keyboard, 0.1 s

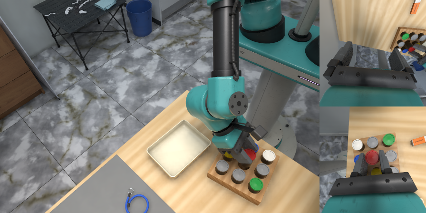R 190 619 299, 58 72 -38, -55 0 -84, 33. L 337 485 107, 0 100 0, -77 0 63, 94. Camera 716, -6 80 60, 100 7 0

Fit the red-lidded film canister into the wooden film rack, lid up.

R> x14
